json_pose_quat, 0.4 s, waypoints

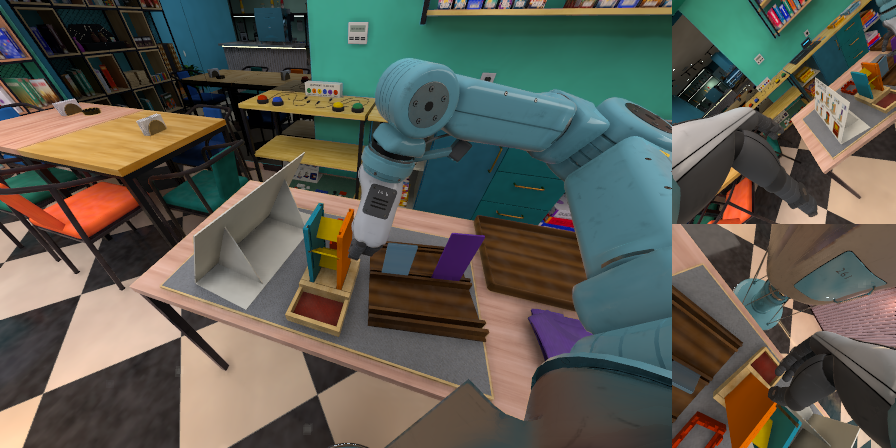R 390 -216 1036, 51 -17 -84, -59 64 -49, 18, tips 15 30 124, 21 63 125, 4 64 125. L 539 412 1304, 4 -10 -99, -70 71 -10, 96, tips 15 12 123, 21 -106 124, 4 -106 125. Base. Head -28 42. Camera 163 -39 1316, 66 -35 -67, -47 -88 0
{"right": {"position": [0.390, -0.216, 1.036], "rotation": [0.210, -0.381, 0.881, -0.187], "gripper": 0.018, "thumb": [0.015, 0.030, 0.124], "index": [0.021, 0.063, 0.125], "middle": [0.004, 0.064, 0.125]}, "left": {"position": [0.539, 0.412, 1.304], "rotation": [0.000, -0.380, 0.923, -0.055], "gripper": 0.096, "thumb": [0.015, 0.012, 0.123], "index": [0.021, -0.106, 0.124], "middle": [0.004, -0.106, 0.125]}, "base": [0.000, 0.000, 0.000], "head": [-0.489, 0.734]}

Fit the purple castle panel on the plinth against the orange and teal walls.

{"right": {"position": [0.359, -0.366, 1.030], "rotation": [0.201, -0.416, 0.886, -0.027]}, "left": {"position": [0.539, 0.413, 1.304]}}
